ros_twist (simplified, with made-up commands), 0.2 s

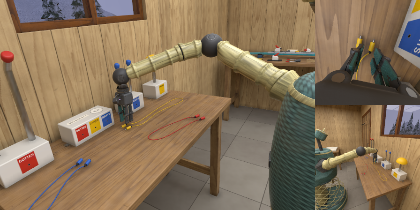R 899 -161 50, 1 4 -100, 97 -25 0, 30. Base. Camera 228 679 548, 45 -81 -38, -89 -46 -8

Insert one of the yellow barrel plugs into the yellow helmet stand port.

twist: {linear: {x: 0.018, y: 0.001, z: -0.033}, angular: {x: 0.01, y: 0.00, z: 0.03}}
gripper: {position: 0.030}
cmd_vel: {linear: {x: 0.000, y: 0.000}, angular: {z: 0.00}}
